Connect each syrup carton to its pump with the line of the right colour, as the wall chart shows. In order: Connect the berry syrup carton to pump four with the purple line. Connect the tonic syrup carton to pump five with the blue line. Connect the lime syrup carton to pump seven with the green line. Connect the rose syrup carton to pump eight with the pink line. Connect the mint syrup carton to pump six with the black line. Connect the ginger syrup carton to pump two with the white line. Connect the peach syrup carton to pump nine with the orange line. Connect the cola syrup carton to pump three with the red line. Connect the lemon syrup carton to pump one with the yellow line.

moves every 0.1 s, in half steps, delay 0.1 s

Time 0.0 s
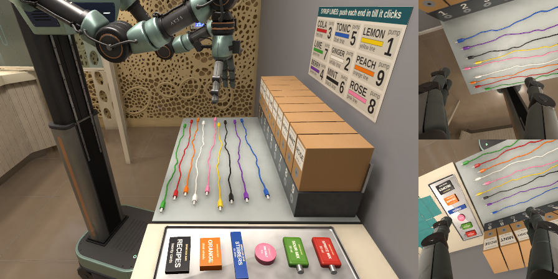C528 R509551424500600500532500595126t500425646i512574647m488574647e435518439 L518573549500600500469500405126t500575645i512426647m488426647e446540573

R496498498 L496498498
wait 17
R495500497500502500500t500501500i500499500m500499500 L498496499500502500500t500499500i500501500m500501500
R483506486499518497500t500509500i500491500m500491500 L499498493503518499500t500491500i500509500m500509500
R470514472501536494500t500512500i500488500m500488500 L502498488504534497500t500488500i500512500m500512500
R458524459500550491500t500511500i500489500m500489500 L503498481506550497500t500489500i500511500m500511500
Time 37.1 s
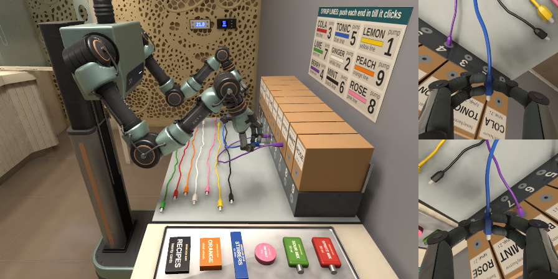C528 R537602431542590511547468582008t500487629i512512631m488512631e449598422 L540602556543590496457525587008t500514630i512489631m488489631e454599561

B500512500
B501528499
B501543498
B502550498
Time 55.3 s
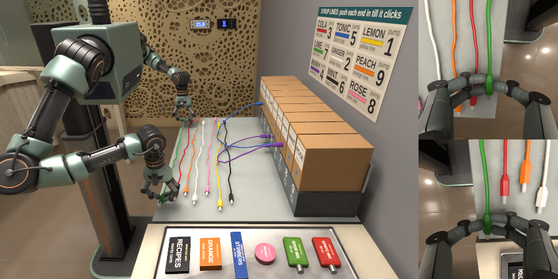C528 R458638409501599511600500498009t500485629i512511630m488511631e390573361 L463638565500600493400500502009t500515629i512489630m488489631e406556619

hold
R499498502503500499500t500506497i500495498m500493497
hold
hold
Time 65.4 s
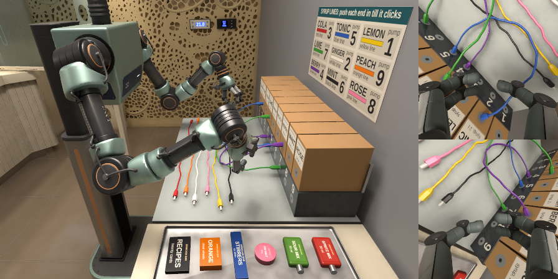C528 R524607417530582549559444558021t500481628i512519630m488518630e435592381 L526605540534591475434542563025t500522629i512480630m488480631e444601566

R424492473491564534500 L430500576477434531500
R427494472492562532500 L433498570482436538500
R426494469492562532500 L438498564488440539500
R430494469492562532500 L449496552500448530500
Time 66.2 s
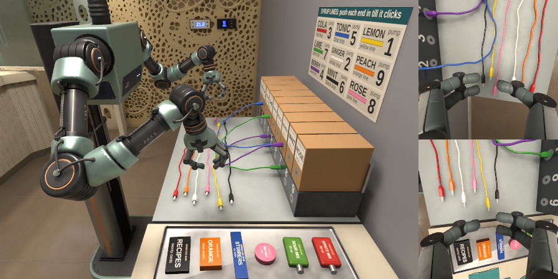C528 R497605405520597516598481494024t500478629i512520631m488520631e421582365 L507605561517597484402518503025t500522629i512480630m488480631e432585599

hold
hold
R498498499500500500500
L497498501
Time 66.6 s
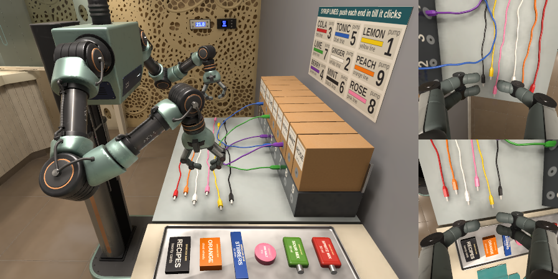C528 R496605405517597515598484491024t500478629i512520631m488520631e421582365 L507605561517597484402518503025t500522629i512480630m488480631e433586599

hold
B500504500
B500515500
B499530500
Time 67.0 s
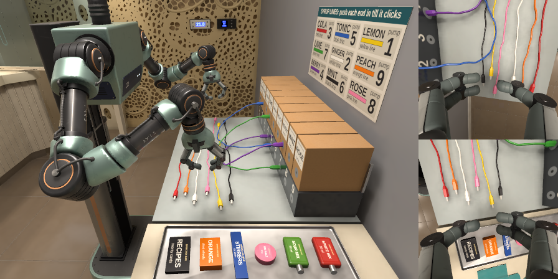C528 R496605405517597515598484490024t500478629i512520631m488520631e421581365 L507605561517597484402518503025t500522629i512480630m488480631e433586599

B499543499
B499549499
B499545500
B499534500
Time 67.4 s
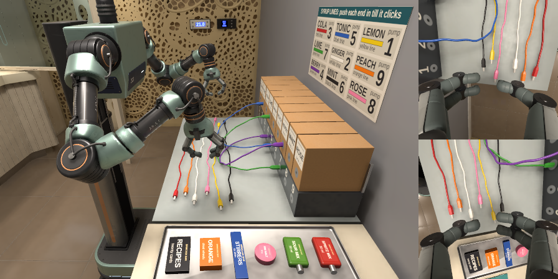C528 R496605427518597514598484490024t500478629i512520631m488520631e421582386 L507606583517597484402518503025t500522629i512480630m488480631e433585620

B500516500
hold
hold
hold
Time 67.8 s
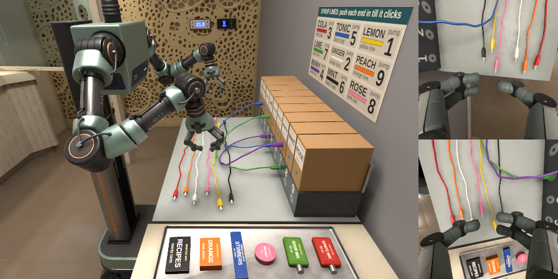C528 R496606429517597515598484490024t500478629i512520631m488520631e421581390 L507605585517597484402518504025t500522629i512480630m488480631e433586624

hold
hold
hold
hold
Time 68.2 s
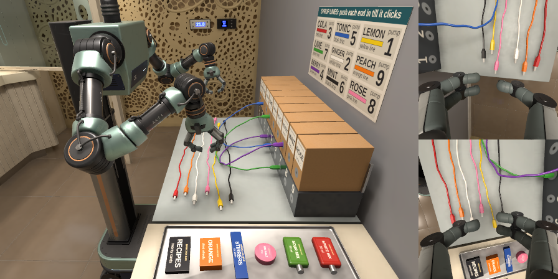C528 R496605431517597515598484490024t500478629i512520631m488520631e421581390 L507605586517597484402518503025t500522629i512480630m488480631e433586624

R497500496
hold
R497500501 L497500501
R497518501497500501500 L496520498503502499500
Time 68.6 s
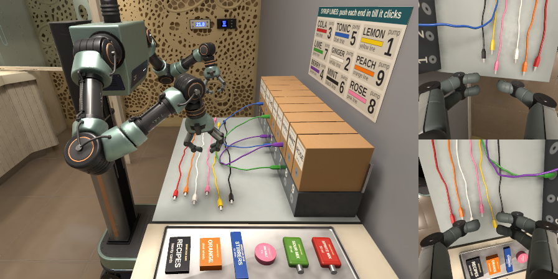C528 R496605430517597515598484490024t500478629i512520631m488520631e421581390 L507605586517597484402518503025t500522629i512480630m488480631e433586624

R497544501496500500500 L495546493505504498500
R495570502493500501500 L494570486508506498500
R496584500491500500500 L492582485510506499500
R495582502491500500500 L492582485510506499500
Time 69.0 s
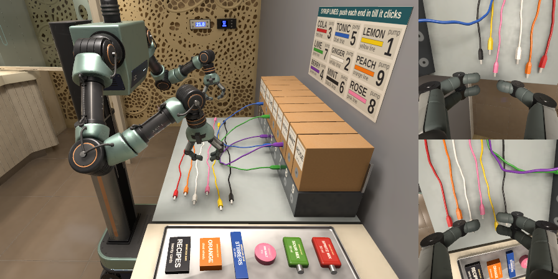C528 R496619430517598511598484491024t500478629i512520631m488520631e416592401 L506619584518598488402519508025t500522629i512480630m488480631e428596613

R495566502491500500500 L495568488510504499500
R497540501 L495540493507504499500
L496518498
R498500499 L498500499501500498500
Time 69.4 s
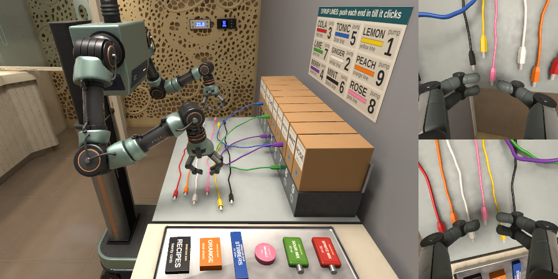C528 R495629430517598507598484492024t500478629i512520631m488520631e413598409 L506629582518598492402518512025t500522629i512480630m488480631e424602603

hold
hold
L499498502
hold
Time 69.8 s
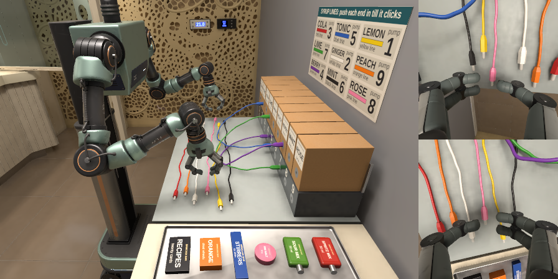C528 R495629430517598507598484492024t500478629i512520631m488520631e413598409 L506629582518598493402519512025t500522629i512480630m488480631e423602603

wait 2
R497498501
R498508499494500503500 L499508502504500505500
R501534498483500514500 L502534505516498513500
R504556497477500522500 L503558506523498521500
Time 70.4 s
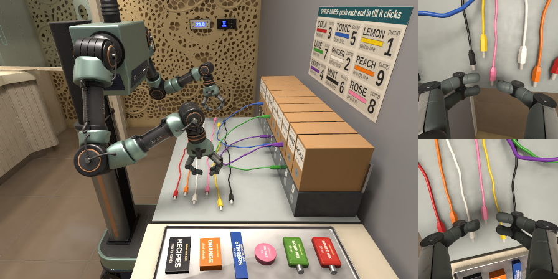C528 R495630430515599503599485492024t500478629i512520631m488520631e415602416 L506631582516599495402516512025t500522629i512480630m488480631e425604597

R503566499479500523500 L502568505522500523500
R500562500482500517500 L500562504519500519500
R496544498488500509500 L496544503
R496526498 L496524503
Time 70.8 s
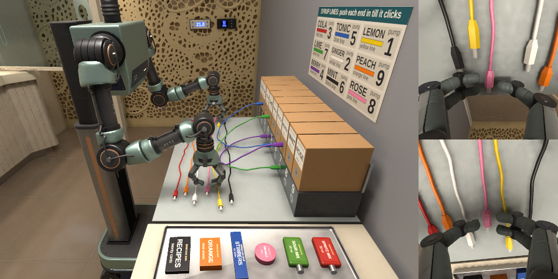C528 R496644429500600490600499493024t500478629i512520631m488520631e419607433 L506644584501600509401500512025t500522629i512480630m488480631e429607584

R496512498 L495510502
R497502501500500500500
hold
R500498500t500506500i500495500m500495500 Lt500494500i500505500m500505500
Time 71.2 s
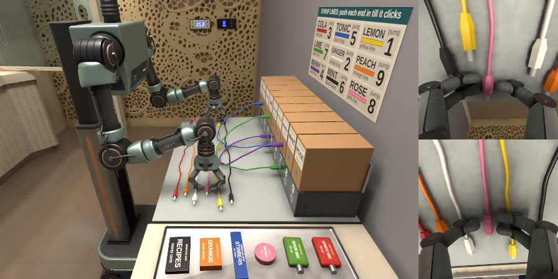C528 R495646429500599489600500493024t500478629i512520631m488520631e419608433 L506646584501599510401500512025t500522629i512480630m488480631e428607584

L500498500
Ri500495500m500495500 Li500505500m500505500
Rt500503500i500495500m500495500 Lt500497500i500505500m500505500
Rt500502500i500495500m500495500 Lt500498500i500505500m500505500
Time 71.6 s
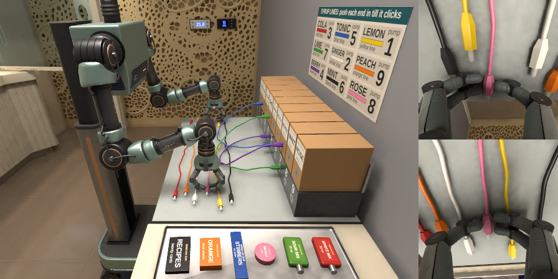C528 R496646429500599489600500493014t500484629i512515631m488515631e419608433 L506646584501599510401500512015t500516629i512484630m488484631e428607583

Rt500503500i500495500m500495500 Lt500497500i500505500m500505500
Rt500499500i500498500m500500499 Lt500501500i500501500m500501500
Rt500501499i500499499m500499499 Lt500499499i500501499m500502499
Rt500502498i500498498m500498498 Lt500498498i500501498m500502498
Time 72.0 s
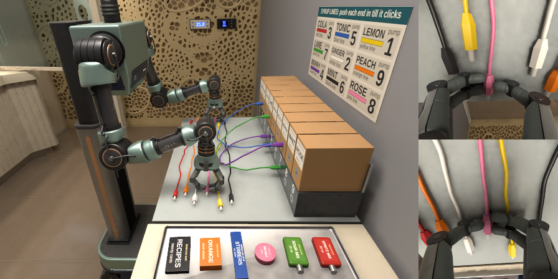C528 R496646429500599489600500493010t500485630i512512631m488512631e419608433 L506646584502599510401500512011t500516630i512488631m488487631e428607583

Rt500504498i500497498m500497499 Lt500496498i500503499m500503498
hold
Rt500504498i500497499m500496499
R498496499t500504498i500496499 L497496501
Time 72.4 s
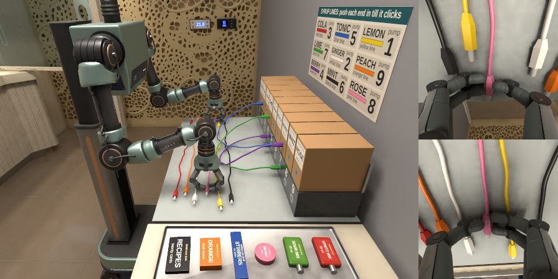C528 R496646429500599489600500493010t500485629i512512630m488512630e419608433 L506646584501599510401500512010t500515629i512488630m488488630e428607583

R498490499t500505498m500495498 L497490501
R498482499501500498500t500506497i500495498 L500482500i500503499
R497474501505500496500m500494497 L500474500497500496500
R498468499508500493500 L497468501493500492500t500496498i500504498m500504499
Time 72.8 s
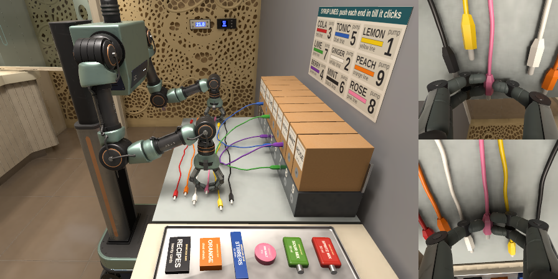C528 R496644429500599489600499493009t500485629i512511631m488512631e419607433 L506645584501599510401500512010t500515629i512488631m488488630e429607584

R497466496511500488500 L496466503488500489500t500495498
R496470498512500486500 L496470503486500488500i500504498m500505499
R496482500 L497482501t500494497i500505497m500505498
Lt500493496i500506497m500506497
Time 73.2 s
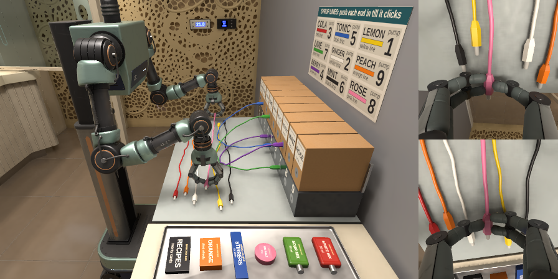C528 R496638429508600496599492493009t500485629i512511631m488512631e416605423 L506638584509600503401508512009t500515629i512489631m488488631e426606592

R500498500
hold
hold
R488474501507498499500 L473474504494494499500
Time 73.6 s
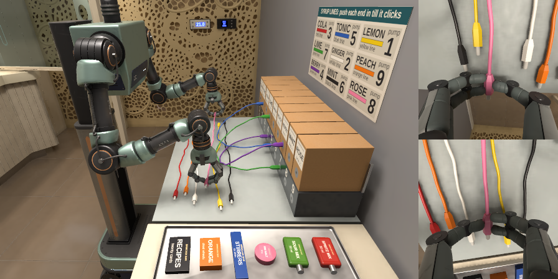C528 R496637429509600497599491493009t500485629i512511631m488512631e416604422 L506638584509600502401509512009t500515629i512489631m488489631e426605593

R478448499513496498500t500512494i500490495m500490495 L450448505487488500500t500491495i500508496m500508496
R466428500513496498500t500512493 L439426508486488501500t500490495
R460418503510496499500t500513492i500489494m500489494 L439418508487492502500t500490494i500509495m500509496
R463412505509496500500 L451412507490496501500t500489494
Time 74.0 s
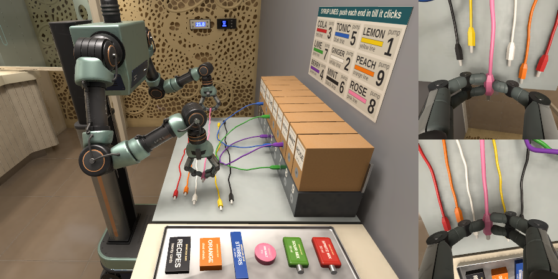C528 R491626429510599504599490495008t500486630i512511631m488512631e413595404 L497626585510599495401510504008t500514629i512489631m488489631e421596615

R475406505511498501500t500513492i500488493m500488493 L469406504490498501500i500510494m500510495
R491406504514496499500 L487404502490502501500
R518414509517486489500t500514491i500488492m500487493 L517412498490510497500t500488493
R542430518517474482500 L545430492491518491500
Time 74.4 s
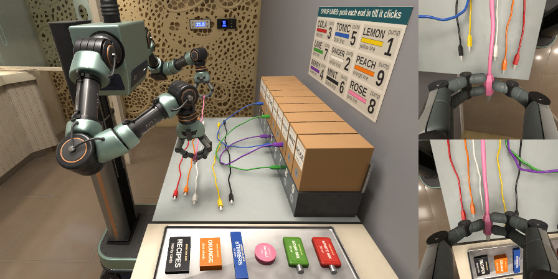C528 R487607430511599512599489497008t500486630i512511631m488511631e416574384 L492607586509599489401510504008t500514630i512489631m488489631e426576634

R557458524506468476500t500515490i500487492m500487492 L559458488494524486500t500487492i500511493m500511494
R562484529495468472500 L560486489495524484500
R559496529489470469500 L559498491496524482500t500486491i500512493
R559498529483468468500t500516489i500486491m500485491 L559500491502524479500
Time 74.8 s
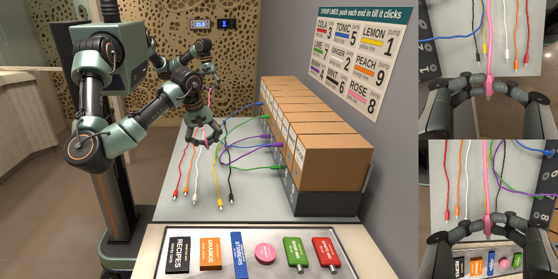C528 R500600436525595518594471519008t500486630i512511631m488511631e425587396 L505600583517597482404520520008t500514630i512489631m488489631e434584626

R562500529476466469500 L559500488514526474500t500485490i500513492m500512493
R564502530473466470500 L560500485521526470500
R569504532470464470500t500518488i500485490 L568502484522528471500i500513491m500513492
R582502537469456477500 L583502485521534477500t500484489i500514491
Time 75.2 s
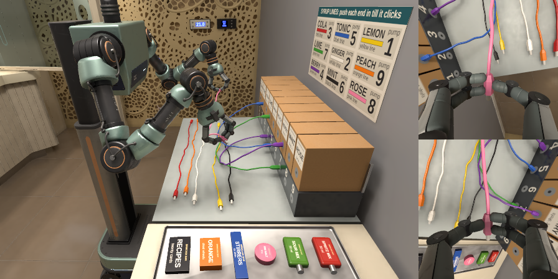C528 R512600441540591513580459544008t500486630i512511631m488511631e432599416 L517600581530594485413533537008t500514630i512489631m488489631e440592613

R595502542467450485500t500518487i500484489m500484490 L596502481522540485500
R595502539473452495500 L592504481518536487500
R580502534480458503500t500519486m500483489 L575502483514530487500t500483488i500515490m500514492
R542498518489474503500 L540498492509518491500
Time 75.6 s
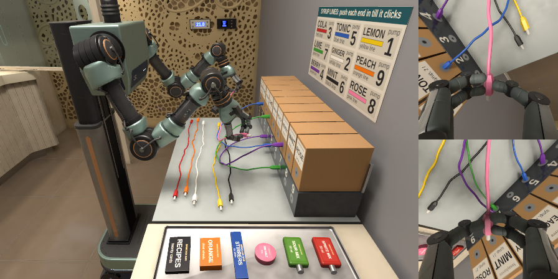C528 R534602450545589509552465578008t500486630i512511631m488511631e449601446 L538602577539592489433536565008t500514630i512489631m488489631e454597591

R508496506 Lt500482487m500515491
hold
R496498500 Lt500481487i500516489m500516491
hold
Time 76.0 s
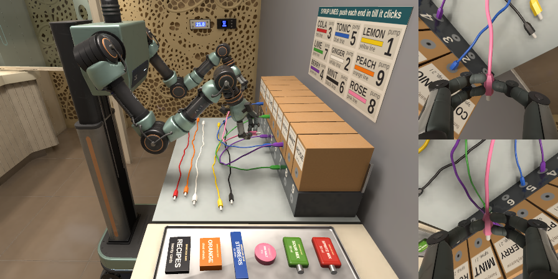C528 R537601452543590510547468582008t500486630i512511631m488511631e450600447 L541601576540591490438536570008t500514630i512489631m488489631e455597590

Lt500480485i500517488m500517490 B500499500
Ri500483488 B500492500
B500479500
L497496494 B499466500
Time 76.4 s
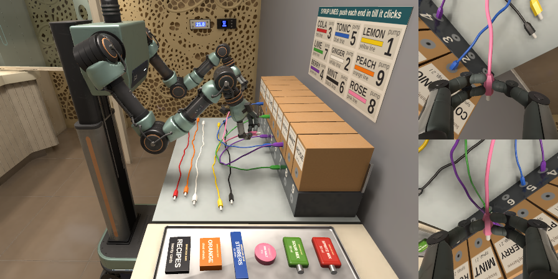C528 R537602451543590510547468582008t500486630i512511631m488511631e450600446 L541602576541591489438536569008t500514630i512489631m488489631e454597589

B499455500
B499445500
B499440500
B499437500
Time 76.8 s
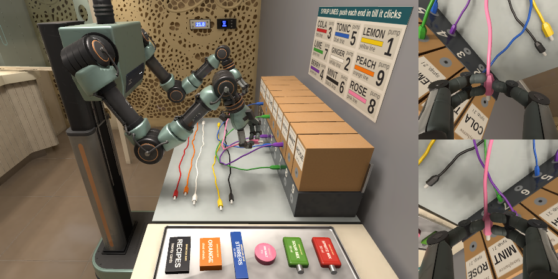C528 R536602429544589510547468582008t500486630i512511631m488511631e449600421 L540601554541591490438536569008t500514630i512489631m488489631e453597564

B499435500
B499437500
B499444499
B499450499
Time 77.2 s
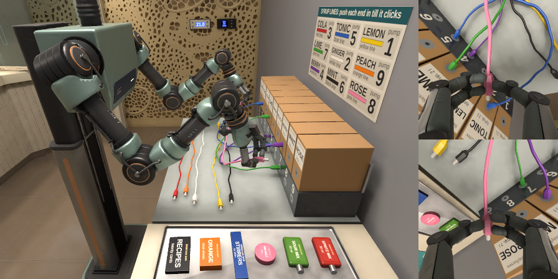C528 R535602405543589510547468582008t500486630i512511631m488511631e448600401 L539602530541591490438536569008t500514630i512489631m488489631e452597544

B499461500
B499474500
B500486500
hold
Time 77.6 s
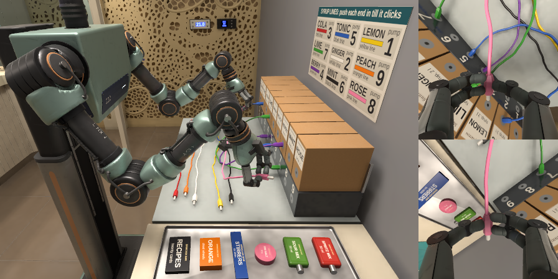C528 R534602386544589510547468582008t500486630i512511631m488511631e447600382 L538601511541591490438535570008t500514630i512489631m488489631e451597525

hold
hold
hold
hold
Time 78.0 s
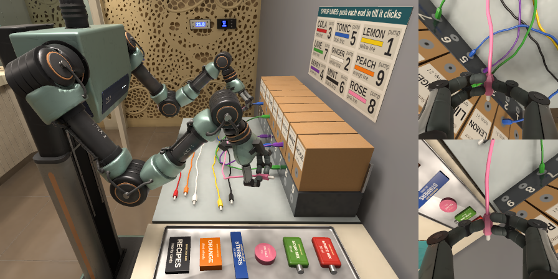C528 R534601387544590510547468582008t500486630i512511631m488511631e447600382 L538602512541591490438536569008t500514630i512489631m488489631e451597525

hold
hold
hold
R507500520502484501500
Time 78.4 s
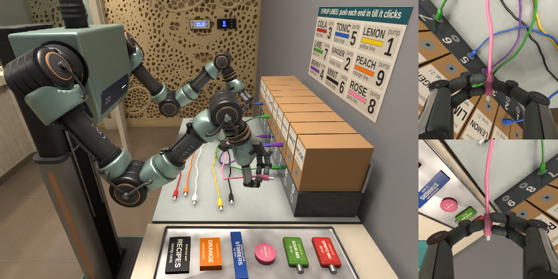C528 R534602387544589510547468582008t500486630i512511631m488511631e447600382 L538602512541591490438536570008t500514630i512489631m488489631e451597525

R516502538501466503500
R525504554502452505500
R532506563502444505500
R535512562497448510500
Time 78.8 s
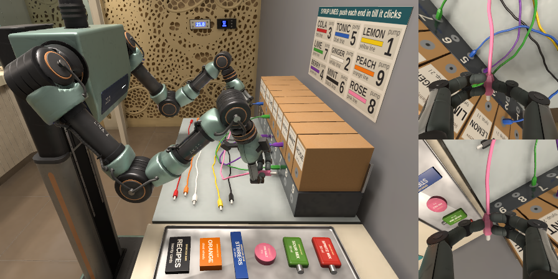C528 R538603396536591522525468592008t500486630i512511631m488511631e454596386 L538602512541591490438536570008t500514630i512489631m488489631e451597525

R535518553489456512500
R535524541476468519500
R533530527467480523500
R528530515464490521500
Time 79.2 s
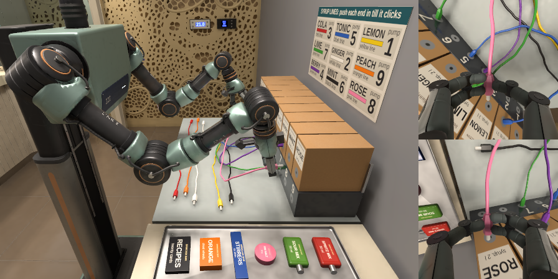C528 R545607405521595522501477597008t500486630i512511631m488511631e462589394 L538602512541591490438536570008t500514630i512489631m488489631e451597525

R522526505465498518500 Lm500516491
R509514500479500509500
R501502498492500502500
hold
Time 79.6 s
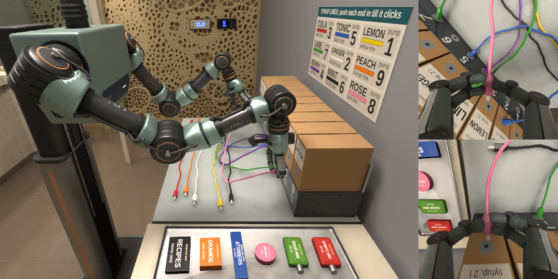C528 R550613407507600501498500600008t500486630i512511631m488511631e470579401 L538602512541591490438536569008t500514630i512489631m488489631e451597525

hold
hold
hold
hold
R496498498
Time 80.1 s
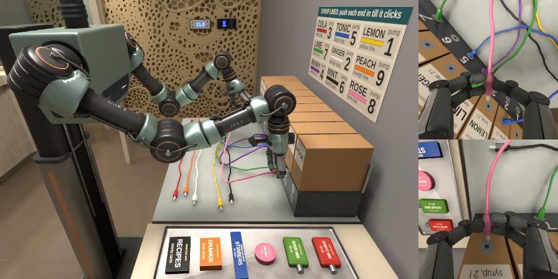C528 R550613407507600500498500600008t500486630i512511631m488511631e470579402 L538602512541591490438536569008t500514630i512489631m488489631e451597525

hold
R499498497
R511500497501502503500
R521500495501504507500
R522498493
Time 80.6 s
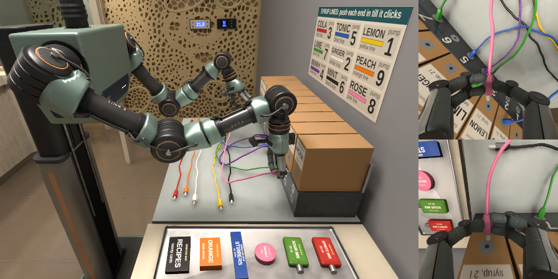C528 R551613407506600500499500600008t500486630i512511631m488511631e471578401 L538602512541591490438536569008t500514630i512489631m488489631e451597525

R519498494
R513498498
R510496499
R510496499
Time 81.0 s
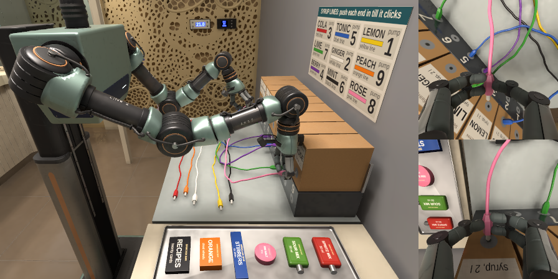C528 R556613406504600500500500600008t500486630i512511631m488511631e476572399 L538602512541591490438536570008t500514630i512489631m488489631e451597525

R510498499
hold
hold
R501498498
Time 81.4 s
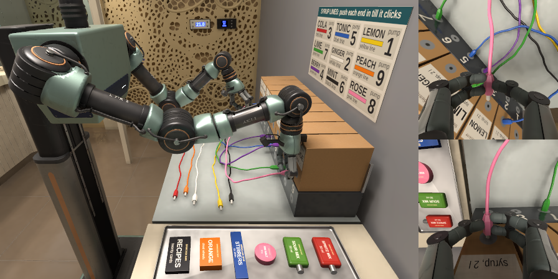C528 R557613406504600500500500600008t500486630i512511631m488511631e477570399 L538602512541591490438536569008t500514630i512489631m488489631e451597525

hold
R501496498
R505496498501500498500
R513498498500500496500
R515498497
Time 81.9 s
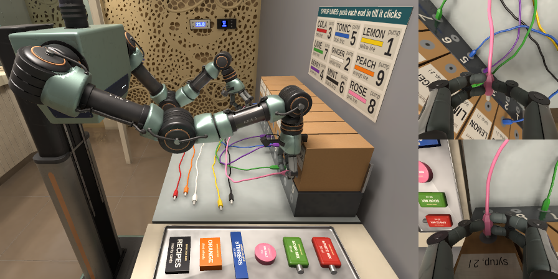C528 R558613406504600500500500600008t500486630i512511631m488511631e477569398 L538602512541591490438536569008t500514630i512489631m488489631e451597525

R520496497
R522496496
R522496498i500482487m500483490 Li500518487
R517496498
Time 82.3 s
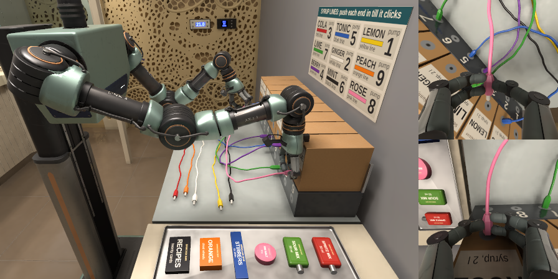C528 R560613406504600500500500600008t500486630i512511631m488511631e479566398 L537601512541591490438536569008t500514630i512489631m488489631e451597525

R518498496500500496500t500520485i500483488m500483489
hold
hold
R510496499
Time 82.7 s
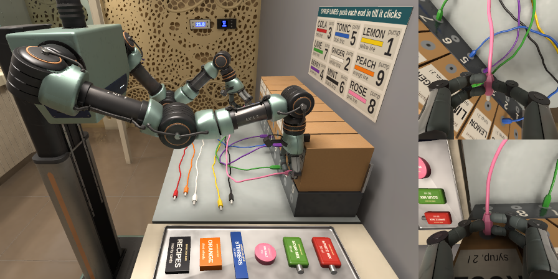C528 R560613406506600500500500600008t500486630i512511631m488511631e479566398 L537601512541591490438536570008t500514630i512489631m488489631e452597525

R501496498
R496498498
R492498498500500500500
hold
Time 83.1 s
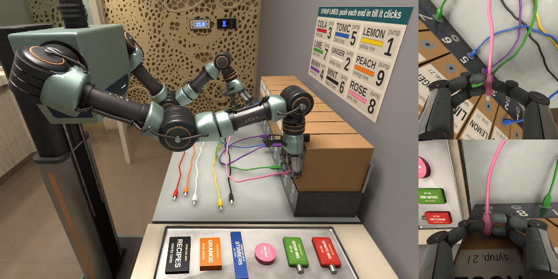C528 R560613406506600500500500600008t500486630i512511631m488511631e478569398 L538602512541591490438536569008t500514630i512489631m488489631e452597525

hold
hold
R494498499
Rt500519486i500484489
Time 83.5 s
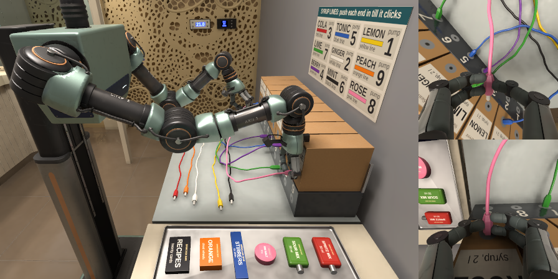C528 R560613406506600500500500600008t500486630i512511631m488511631e478569398 L538602512541591490438536569008t500514630i512489631m488489631e451597525

Rt500510494i500492495m500491495
R498498499t500499500i500499500m500499500
Rt500498500i500502500m500502500
R499496497t500497500i500503500m500503500
R499496497t500496500i500504500m500504500
